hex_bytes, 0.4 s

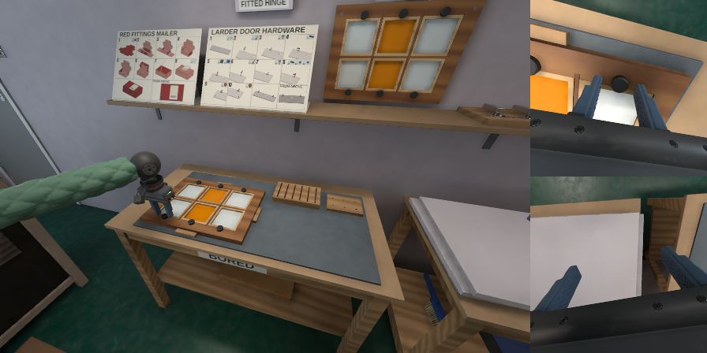R 600 279 278, 0 100 0, -99 0 10, 110. L -384 515 556, 1 100 0, -96 1 27, 45. Base. Head 6 32. Camera 565, 0 54 84, 100 0 0

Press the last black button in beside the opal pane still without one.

7FE7FA8048008008000008F29225057E380B800981800800800800800
